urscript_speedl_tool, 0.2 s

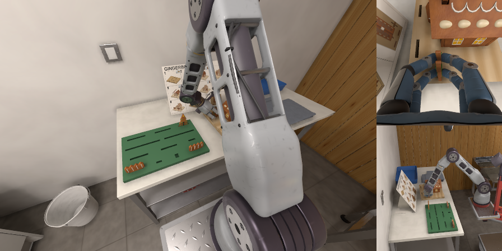R 162 479 608, 65 71 27, 40 -2 -91, 3, tips 19 -9 146, 18 10 146, -18 10 146, -18 -9 147. Base. Camera 531, 0 69 72, 100 0 0

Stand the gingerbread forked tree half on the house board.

speedl(in_tool([-0.001, 0.000, 0.002, 0.00, 0.00, 0.00]), a=5)
rq_move(249)
set_thumb([0.000, -0.046, 0.017])
set_index([0.000, 0.061, 0.027])
set_middle([0.000, 0.065, 0.029])
set_ring([0.000, -0.063, 0.030])
set_base([0.000, 0.000, 0.00])
